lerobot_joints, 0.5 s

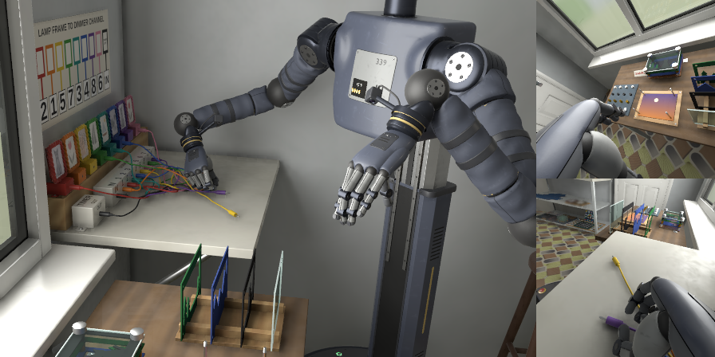R joints -31 51 22 85 103 -86 -64, 244 -441 15, -37 34 -86, 67 75 0, 8, tips 17 31 106, 18 63 107, 6 44 74, -10 40 66, -21 39 59. L joints 17 45 2 139 45 -107 33, 423 292 260, 0 0 -100, -100 0 0, 96, tips 15 12 123, 21 -106 124, 4 -106 125, -13 -107 122, -28 -104 102. Torso joints 754. Base. Camera 1149 934 646, -59 -74 -34, -79 61 5
{"right_j1.pos": -31.0, "right_j2.pos": 50.7, "right_j3.pos": 22.0, "right_j4.pos": 85.5, "right_j5.pos": 102.7, "right_j6.pos": -86.1, "right_j7.pos": -64.2, "right_grip.pos": 8, "right_thumb_x.pos": 17.4, "right_thumb_y.pos": 30.8, "right_thumb_z.pos": 106.0, "right_index_x.pos": 18.0, "right_index_y.pos": 63.0, "right_index_z.pos": 107.5, "right_middle_x.pos": 6.0, "right_middle_y.pos": 43.6, "right_middle_z.pos": 74.3, "right_ring_x.pos": -9.6, "right_ring_y.pos": 40.0, "right_ring_z.pos": 65.8, "right_little_x.pos": -21.1, "right_little_y.pos": 38.9, "right_little_z.pos": 59.2, "left_j1.pos": 17.0, "left_j2.pos": 44.7, "left_j3.pos": 1.8, "left_j4.pos": 139.2, "left_j5.pos": 44.7, "left_j6.pos": -107.2, "left_j7.pos": 32.8, "left_grip.pos": 100, "left_thumb_x.pos": 15.1, "left_thumb_y.pos": 12.0, "left_thumb_z.pos": 123.1, "left_index_x.pos": 21.1, "left_index_y.pos": -105.7, "left_index_z.pos": 124.2, "left_middle_x.pos": 4.0, "left_middle_y.pos": -106.2, "left_middle_z.pos": 125.3, "left_ring_x.pos": -12.5, "left_ring_y.pos": -106.9, "left_ring_z.pos": 121.5, "left_little_x.pos": -28.1, "left_little_y.pos": -104.4, "left_little_z.pos": 102.2, "t1.pos": 754.4, "forward.pos": 0.0, "left.pos": 0.0, "turn_left.pos": 0.0}

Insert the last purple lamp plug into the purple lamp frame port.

{"right_j1.pos": -30.8, "right_j2.pos": 49.6, "right_j3.pos": 19.1, "right_j4.pos": 84.1, "right_j5.pos": 102.0, "right_j6.pos": -83.9, "right_j7.pos": -66.4, "right_grip.pos": 7, "right_thumb_x.pos": 16.8, "right_thumb_y.pos": 31.5, "right_thumb_z.pos": 106.0, "right_index_x.pos": 18.0, "right_index_y.pos": 62.2, "right_index_z.pos": 107.9, "right_middle_x.pos": 6.0, "right_middle_y.pos": 43.8, "right_middle_z.pos": 74.6, "right_ring_x.pos": -9.6, "right_ring_y.pos": 39.9, "right_ring_z.pos": 65.4, "right_little_x.pos": -20.9, "right_little_y.pos": 38.9, "right_little_z.pos": 59.2, "left_j1.pos": 17.1, "left_j2.pos": 44.6, "left_j3.pos": 1.6, "left_j4.pos": 139.1, "left_j5.pos": 44.5, "left_j6.pos": -107.2, "left_j7.pos": 32.8, "left_grip.pos": 100, "left_thumb_x.pos": 15.1, "left_thumb_y.pos": 12.0, "left_thumb_z.pos": 123.1, "left_index_x.pos": 21.1, "left_index_y.pos": -105.7, "left_index_z.pos": 124.2, "left_middle_x.pos": 4.0, "left_middle_y.pos": -106.2, "left_middle_z.pos": 125.3, "left_ring_x.pos": -12.5, "left_ring_y.pos": -106.9, "left_ring_z.pos": 121.5, "left_little_x.pos": -28.1, "left_little_y.pos": -104.4, "left_little_z.pos": 102.2, "t1.pos": 754.8, "forward.pos": -0.1, "left.pos": 0.0, "turn_left.pos": 0.0}
